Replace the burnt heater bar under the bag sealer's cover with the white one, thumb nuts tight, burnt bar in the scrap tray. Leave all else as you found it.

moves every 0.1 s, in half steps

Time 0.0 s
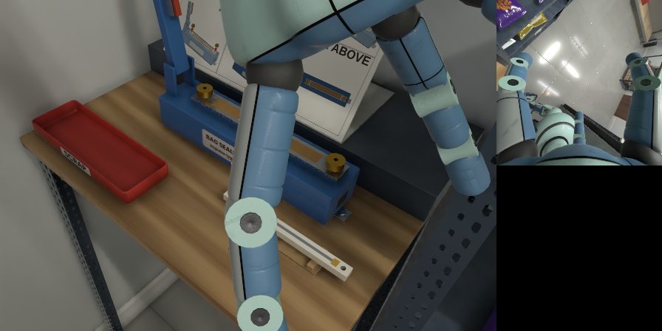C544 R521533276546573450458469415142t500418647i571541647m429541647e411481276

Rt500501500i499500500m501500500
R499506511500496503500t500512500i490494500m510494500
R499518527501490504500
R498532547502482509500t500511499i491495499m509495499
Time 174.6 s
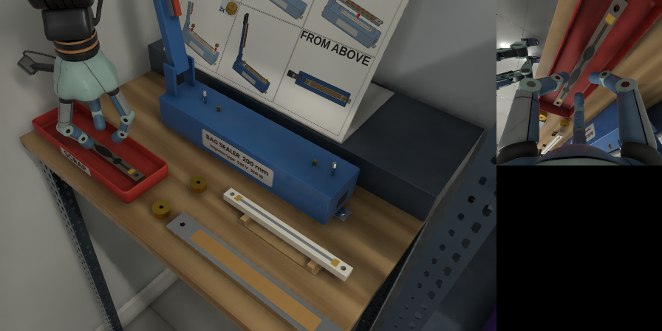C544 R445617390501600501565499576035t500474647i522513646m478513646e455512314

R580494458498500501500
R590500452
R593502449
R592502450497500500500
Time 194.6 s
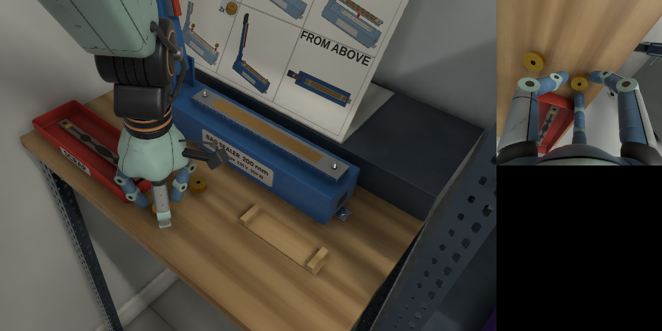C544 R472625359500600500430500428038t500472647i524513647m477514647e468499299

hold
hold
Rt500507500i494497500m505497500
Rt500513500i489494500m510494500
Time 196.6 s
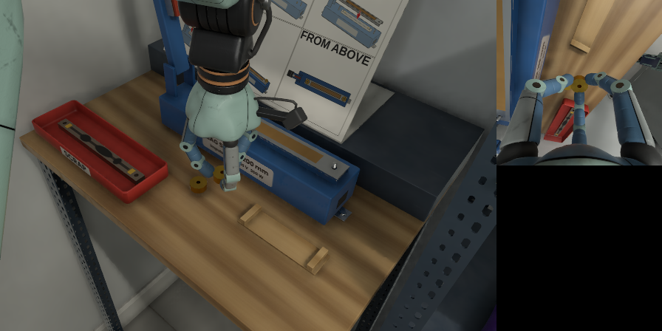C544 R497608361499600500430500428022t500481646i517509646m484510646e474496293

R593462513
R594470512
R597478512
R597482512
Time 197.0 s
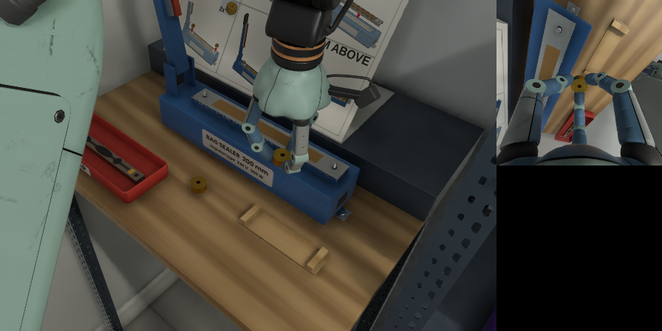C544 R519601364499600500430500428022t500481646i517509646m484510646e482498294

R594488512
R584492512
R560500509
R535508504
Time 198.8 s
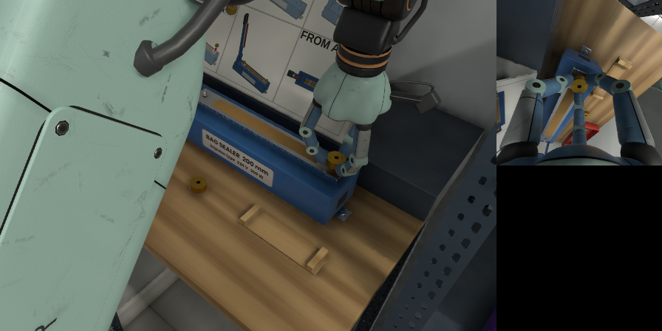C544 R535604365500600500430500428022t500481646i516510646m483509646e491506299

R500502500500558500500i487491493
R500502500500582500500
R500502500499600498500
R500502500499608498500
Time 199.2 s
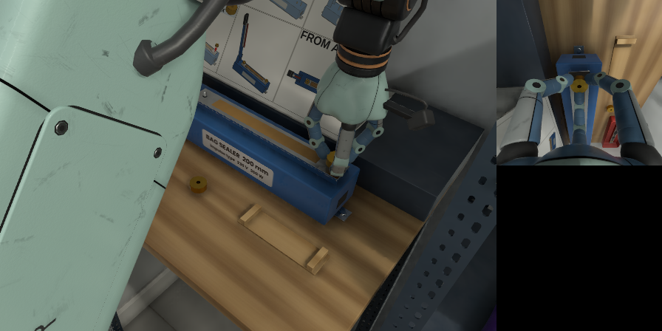C544 R535604365500600500403500478022t500481646i517509646m484510646e491506299

R500502500500608500500
R500502500500608500500
R500502500500608500500
R500502500500608500500
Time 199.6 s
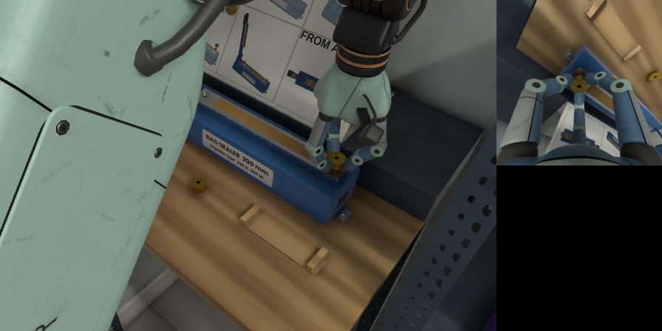C544 R535604365500600500417500556022t500481646i517509646m484510646e491506299

R500502500500608500500
R500502500499608498500
R500502500499608498500
R500502500500606500500i486493493
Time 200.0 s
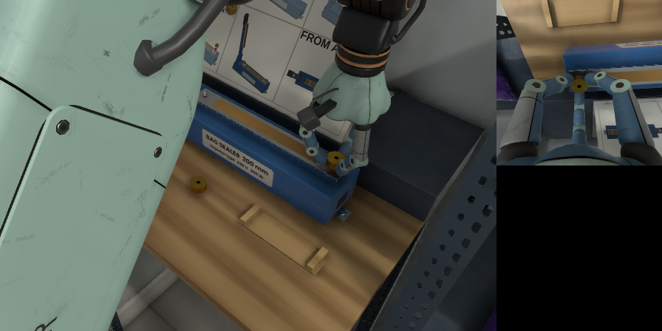C544 R535605365500600500483500599022t500481646i517509646m484510646e491506299

R500502500500608500500
R500502500500608500500
R500502500502608499500
R500502500500608497500
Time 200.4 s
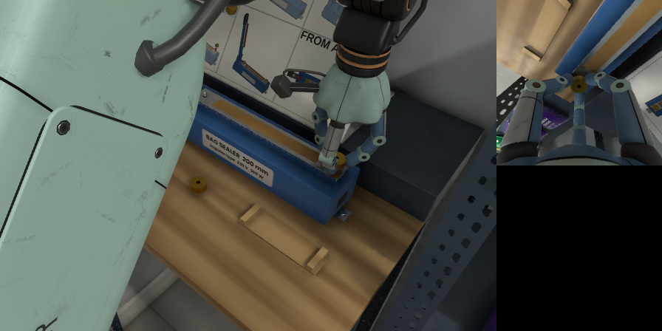C544 R535605365500600500560500580021t500481646i517509646m484510646e491506299

R500502500499608498500
R501502502500608500500
R500502500500608500500
R500502500500608500500
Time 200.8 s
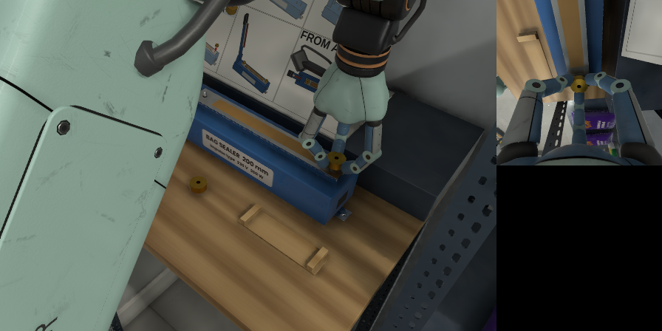C544 R535605365500600500599500512021t500481646i517509646m484510646e491506299

R500502500500608500500
R500502500502608499500
R500502500500606497500
R500502500499590498500t500510496i486493493m512491494
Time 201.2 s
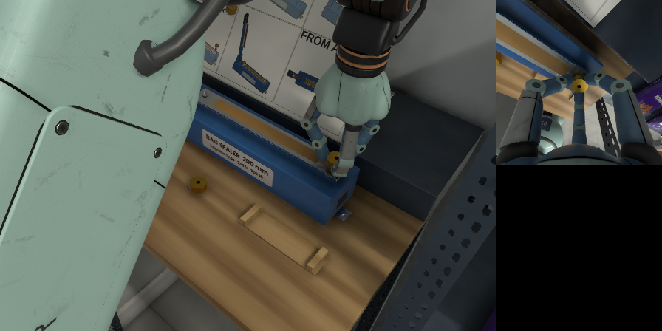C544 R535605365500600500577500437021t500481646i517509646m484510646e491506299

R500502500500568500500t500508497i489495495m509493496
R500502500500540500500t500503499i496498499m503498499
Rt500499500i501500500m499501500
Rt500497500i503501500m498502500
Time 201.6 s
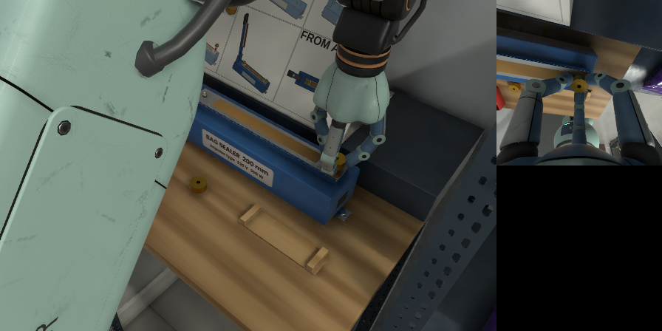C544 R535605365500600500552500415023t500480647i517509647m483510646e491506299

Rt500496500i503502500m497502500
hold
hold
Ri501501500
Rm499500500
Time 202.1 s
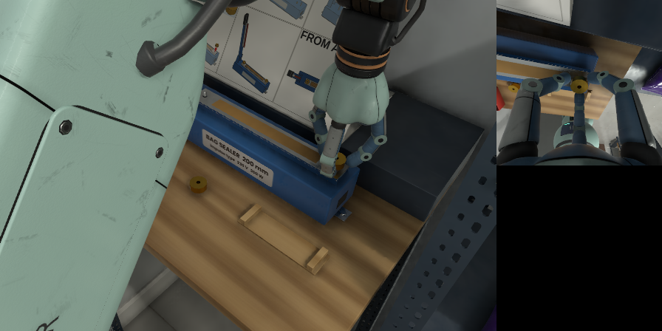C544 R535605365500600500553500415031t500476647i521512647m479512647e491506299

hold
Rt500499500
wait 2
R500496500500474500500
R500494500500442500500
R500496500501414502500
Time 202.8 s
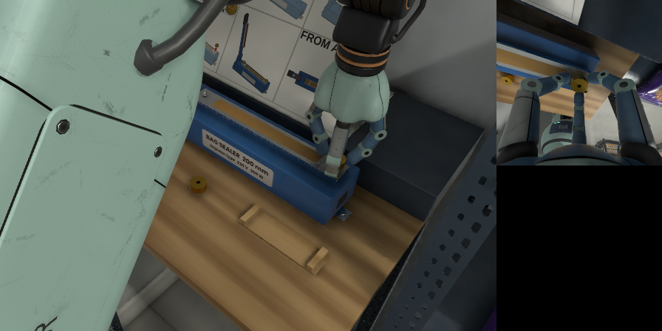C544 R535604365500600500569500428032t500476647i521512647m479512647e491506299

R500500500501396502500
R500500500500388500500
R500500500500384500500
R500500500498384501500
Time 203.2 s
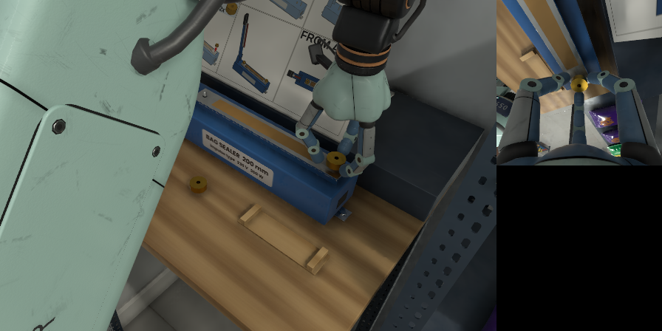C544 R535604365500600500600500501032t500476647i521512647m479512647e491506299

R500500500498386501500
R501502502500386500500
R500500500501384502500
R500500500500384503500
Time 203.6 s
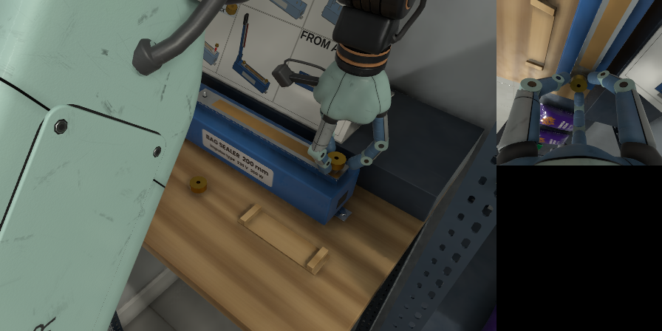C544 R535604365500600500564500577032t500476647i521512647m479512647e491506299

R500500500498384501500
R500500500500386500500
R500500500500386500500
R500500500500384500500
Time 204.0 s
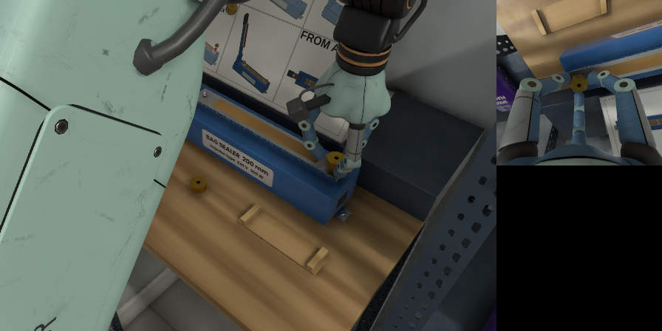C544 R535604365500600500483500599032t500476647i521512647m479512647e491506299

R500500500500384500500
R500500500500386500500
R500500500498390501500
R500500500498408501500
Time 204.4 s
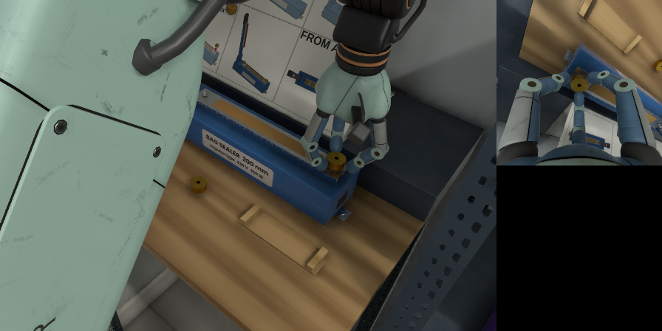C544 R535604365500600500414500551032t500476647i521512647m479512647e491506299

R500500500500430500500t500505500i495498500m504498500
R500500500500460500500
Rt500505500i495498500m504498500
Ri499500500m504498500
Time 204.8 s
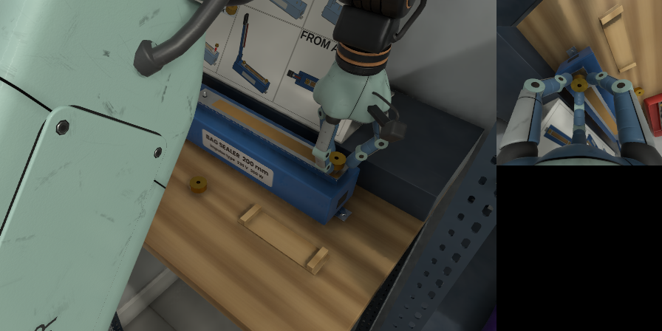C544 R535604365500600500402500520026t500479647i518511647m482510647e491506299

Rt500503498i495497497m504498498
Rt500507497i490494495m509495496
R500500500500504500500t500508496i489493494m510494494
R500500500500526500500m509495495
R500500500500554500500t500507497i490494495
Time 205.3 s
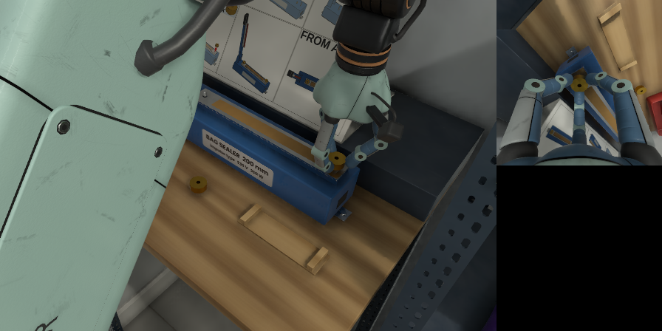C544 R535604365500600500404500528023t500480646i518510646m483510646e491506299

R500500500502582499500m508495496
R500500500502598499500t500508497i488495495m508494496
R500500500500604500500t500509496i487495494m509492495
R500500500500608500500t500510496i485494493m511492494
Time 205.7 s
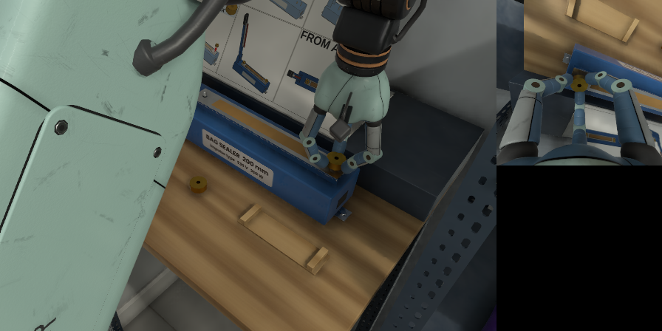C544 R535604365500600500444500583023t500481646i518509646m484510646e491506299

R500500500500608500500m511491494
R500498500500606500500
R500500500500606500500
R500500500499606498500
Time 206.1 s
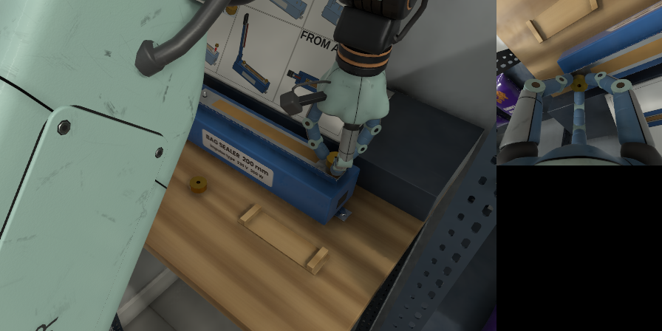C544 R535604365500600500521500598022t500481646i517509646m484510646e491506299

R500498500499608498500
R500500500502608499500
R500500500502606499500
R500498500500608500500
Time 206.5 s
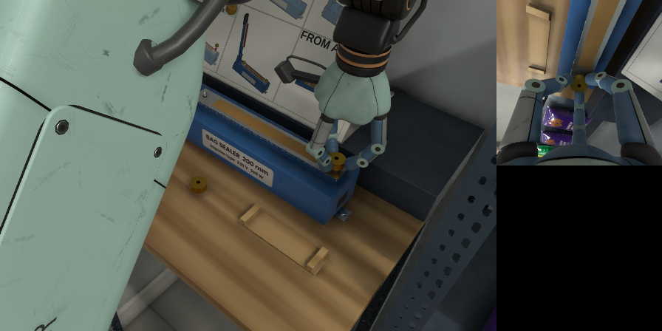C544 R535604365500600500585500553022t500481646i517509646m483510646e491506299

R500500500500606500500
R500500500499608498500
R500500500499608498500
R500500500502608499500
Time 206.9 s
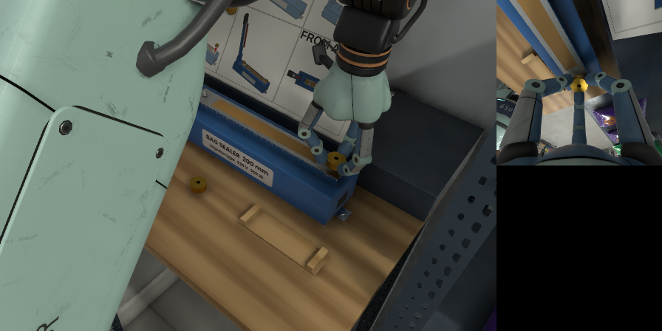C544 R535604365500600499597500475022t500481646i517509646m483510646e491506299

R500498500502606499500
R500500500499606498500
R500500500499608498500
R500500500500608500500
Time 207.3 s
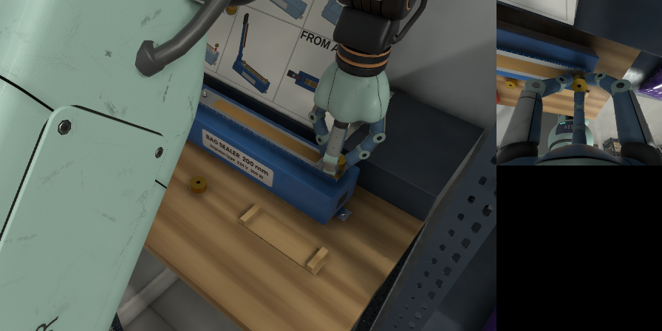C544 R535604365500600500549500413022t500481646i517509646m483510646e491506299

R500500500500606500500
R500500500499602498500
R500500500499590498500
R500500500500570500500t500508497i489496496m509493496
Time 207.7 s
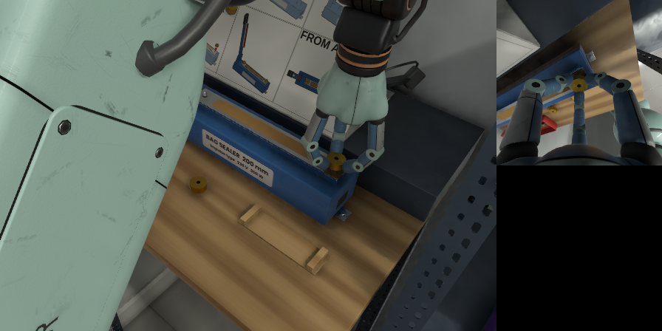C544 R535604365500600500477500403022t500481646i517509646m483510646e491506299

R500498500500540500500t500503499i496498499m503498499
Rt500499500i501500500m499500500
Rt500497500i503501500m497501500
Rm498501499
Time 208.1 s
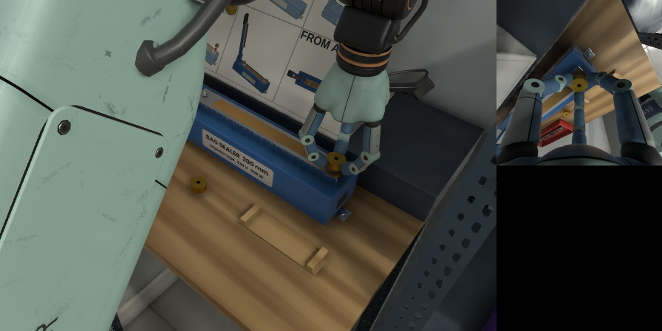C544 R535604365500600500460500408026t500479647i519510647m482510647e491506299

Rt500498500
Ri501501500m499501500
Rt500499500i501501500
Rt500499500m499501501
Rt500499500i501501500
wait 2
R500502500500474500500
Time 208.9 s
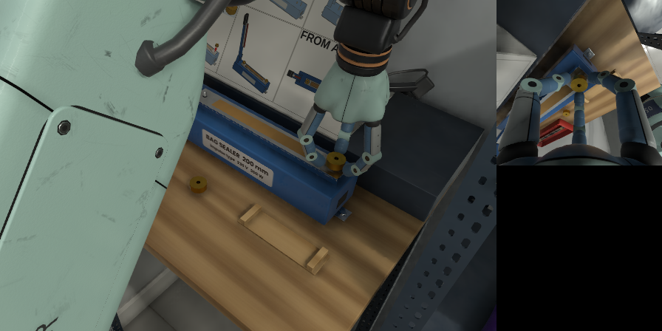C544 R535604365500600500463500407032t500476647i521512647m479512647e491506299

R500502500500442500500
R500500500500414500500
R500498500500394500500
R500500500501386502500
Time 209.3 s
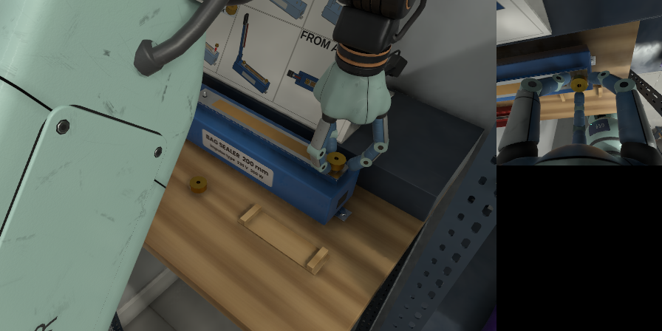C544 R535604365500600500530500405032t500476647i521512647m480512647e491506299

R500500500501382502500
R500500500500384500500
R500500500500382500500
R500500500498384501500
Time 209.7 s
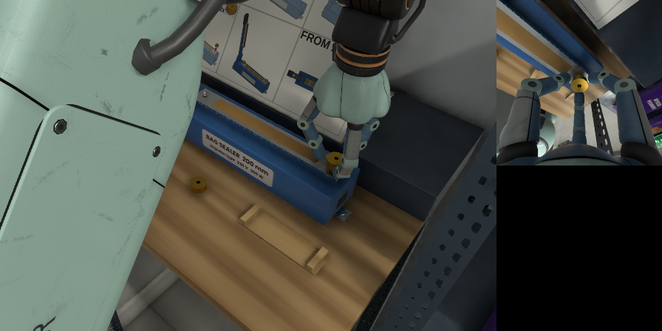C544 R535604365500600500593500462032t500476647i521512647m480512647e491506299

R500500500498384501500
R501500502501382502500
R500500500501382502500
R500500500498382501500
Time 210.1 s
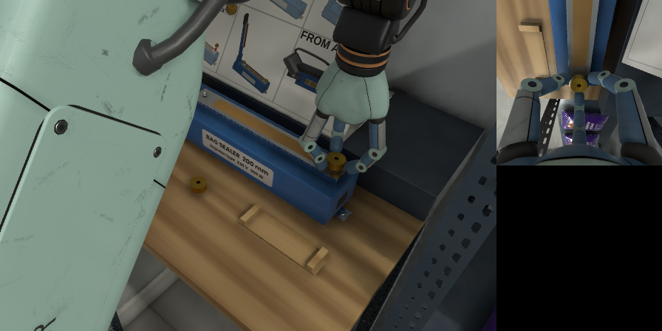C544 R535604365500600500588500548032t500476647i521512647m480512647e491506299

R500500500498382501500
R500500500501384502500
R500500500501384502500
R500500500500384500500
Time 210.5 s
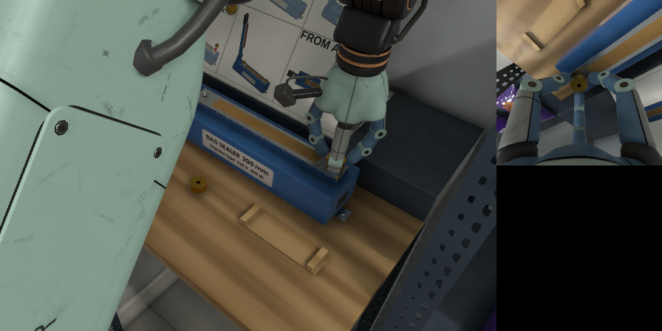C544 R535604365500600500519500598032t500476647i521512647m480512647e491506299

R500500500500382500500
R500500500500382500500
R500500500498382501500
R500500500498384501500
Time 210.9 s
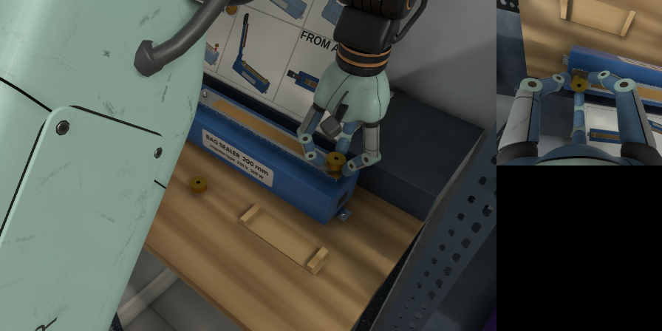C544 R535604365500600500436500577032t500476647i521512647m480512647e491506299

R500500500500386500500
R500500500500404500500
R500500500500428500500t500505500i495497500m505497500
R500500500500460500500
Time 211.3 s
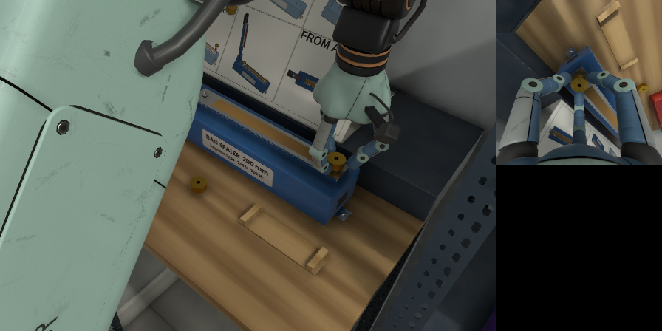C544 R535604365500600500403500524028t500478647i519511647m481511647e491506299

R500500500t500505500
Rt500501500i499499500m501499500
R500500500500500500500t500504498i494496497m506496497
Rt500508496i489493494m512493494
R500500500500504500500t500511495i485492492m515492492
R500500500500528500500
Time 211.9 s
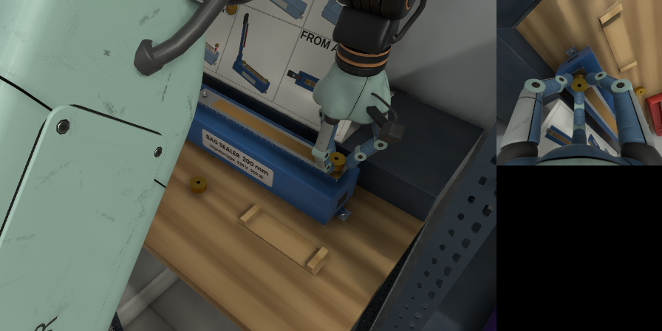C544 R535604365500600500403500523022t500481646i517509646m484510647e491506299

R500500500500556500500
R500500500500584500500m513492493
R500500500500606500500
R500500500500614500500
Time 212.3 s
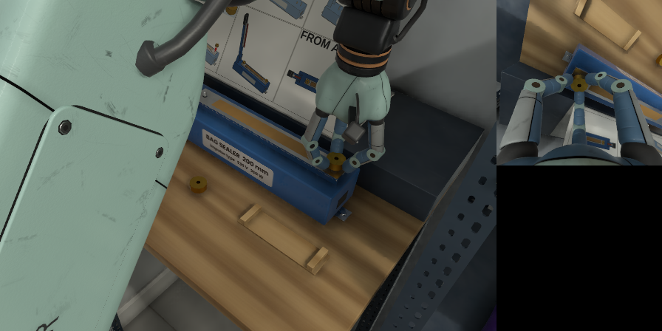C544 R535604365500600500431500573022t500481646i517509646m484509646e491506299

R500500500499618498500
R500500500499618498500
R500500500502616499500
R500500500502616499500
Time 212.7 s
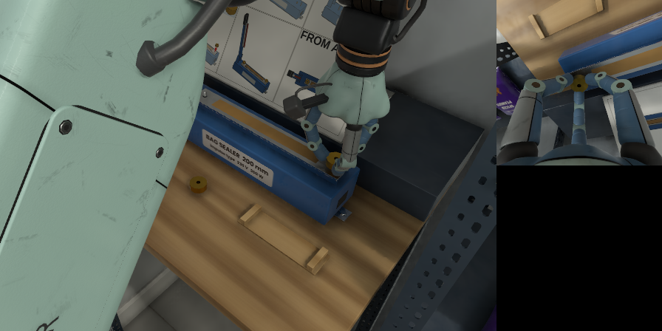C544 R536605365500600500512500599022t500481646i517509646m484509646e491506299

R500500500500618500500
R500500500500618500500
R500500500499618498500
R498500501499618498500
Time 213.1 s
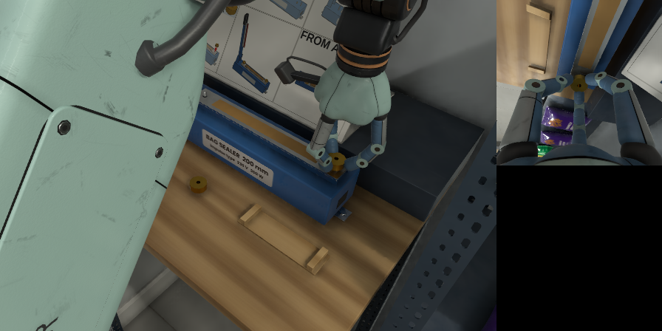C544 R535605365500600500585500553022t500481646i517509646m484509646e491506299

R498500501502618499500
R500500500502616499500
R500500500500616500500
R500500500500618500500
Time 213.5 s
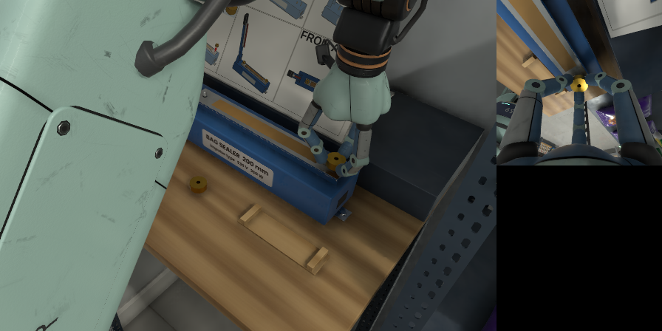C544 R535605365500600500595500468022t500481646i517510646m483509646e491506299

R500500500499618498500
R500500500499618498500
R500500500500618497500
R500500500500616497500
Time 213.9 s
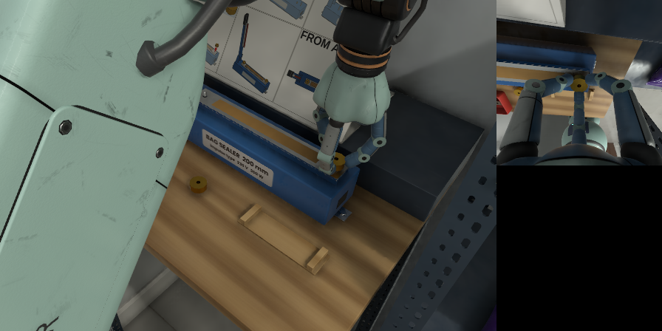C544 R535605365500600500535500406022t500481646i517510646m483509646e491506299

R500500500500612500500
R501500502500594500500
R501500502500570500500t500508497i490495496m510494495
R500498500500540500500t500503499i497498499m504498499
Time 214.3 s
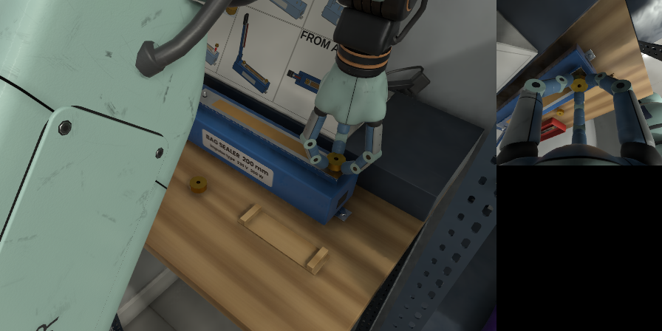C544 R535605365500600500466500406022t500481646i517510646m483509646e491506299

R500500500500514500500t500499500i501500500m499500500
R500500500t500497500i503501500m497501500
Rt500496500
Rm498501500
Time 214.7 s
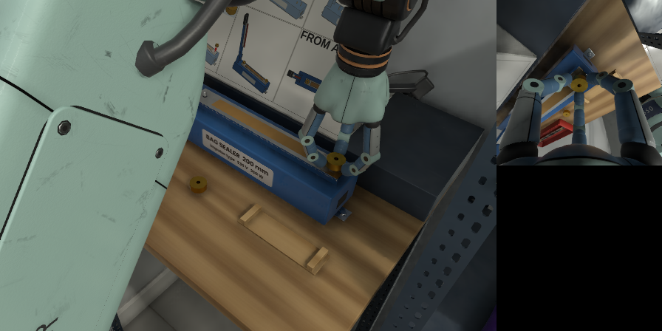C544 R535604365500600500460500408028t500478646i519511647m481511647e491506299

Rt500499500i501501500m498501500
Rt500499500i501501500
Rm499501500
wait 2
R500500500500474500500
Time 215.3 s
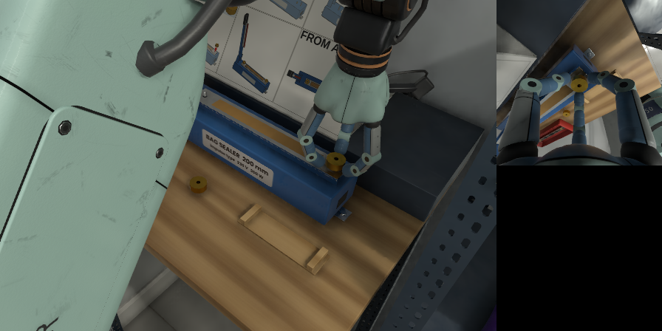C544 R535605365500600500463500407032t500476646i520512647m479512647e491506299

R500500500500442500500
R500500500500414500500
R500500500500396500500
R500500500500388500500
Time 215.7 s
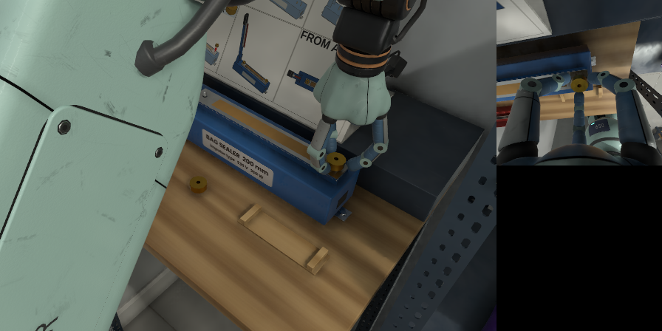C544 R535605365500600500529500404032t500476646i520512647m479512647e491506299

R500500500500386500500
R500500500501384502500
R500500500500386503500
R500500500498386501500
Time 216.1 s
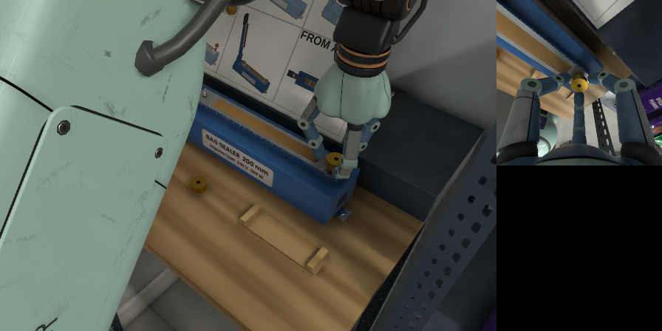C544 R535605365500600500592500460032t500476646i520512647m479512647e491506299

R500500500500386500500
R500500500501384502500
R500500500501386502500
R500500500500384500500
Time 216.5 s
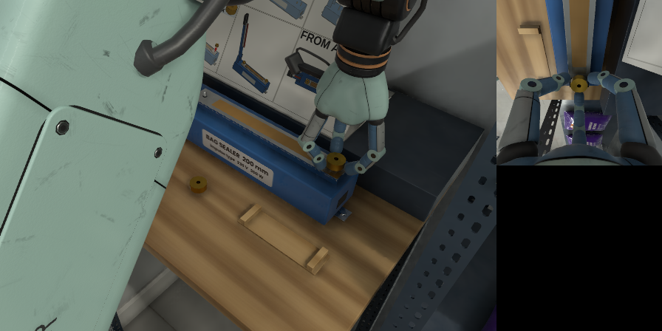C544 R535605365500600500590500544032t500476646i520512647m479512647e491506299

R500500500500386500500
R500500500498384501500
R500500500498384501500
R500500500500386500500
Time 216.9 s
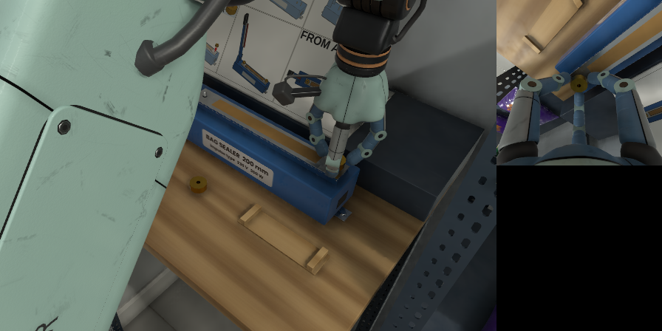C544 R535605365500600500524500597032t500476646i520512647m479512647e491506299

R500500500500386500500
R500500500500384500500
R500500500500384503500
R500500500498386501500
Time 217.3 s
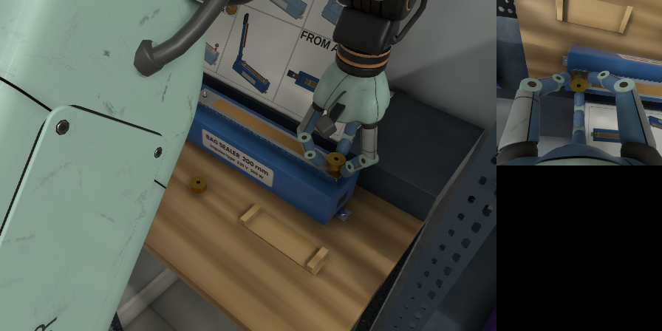C544 R535604365500600500442500582032t500476646i520512647m479512647e491506299

R500500500500388500500
R500500500500406500500
R500500500500430500500t500505500i496498500m505497500
R500500500500460500500
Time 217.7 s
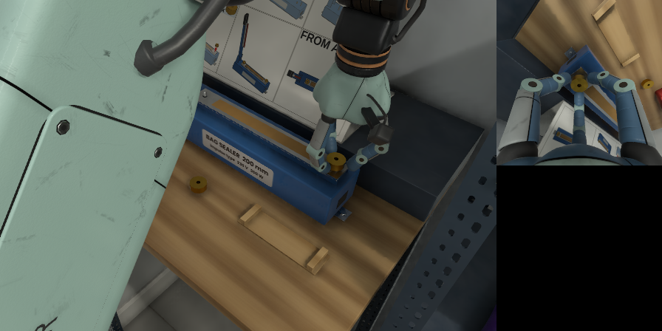C544 R535605365500600500405500532028t500478646i519511647m481511647e491506299

R500500500i496497500m505497500
Rt500500501i495497500m505497500
Rt500503499i496497498m505497498
Rt500507497i491495496m510495495
Rt500512494i487492492m514492491
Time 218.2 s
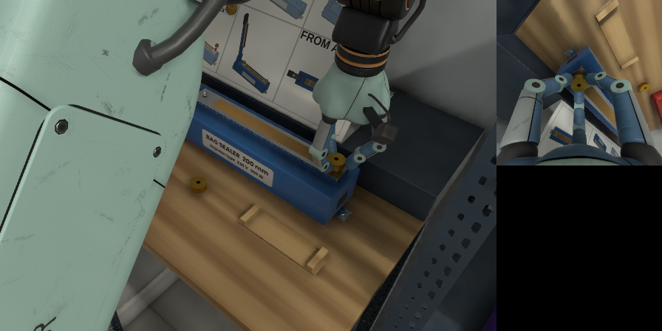C544 R535605365500600500405500530023t500480647i517510647m484509647e491506299

Rm514492492
R500500500500504500500i487493492
R500500500500526500500t500510496i487493493
R500498500500554500500
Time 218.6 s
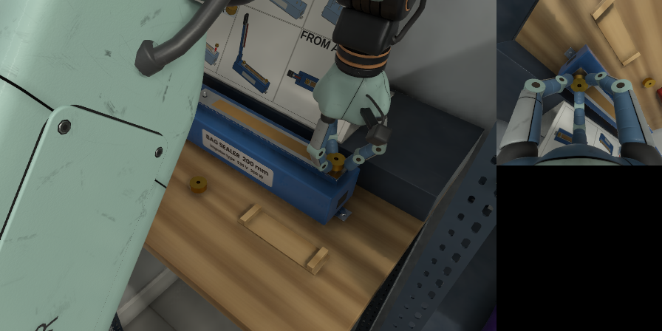C544 R535605365500600500409500542022t500481646i517509646m484509647e491506299

R500498500500584500500
R500500500500606500500
R500500500500612500500
R500500500500614500500
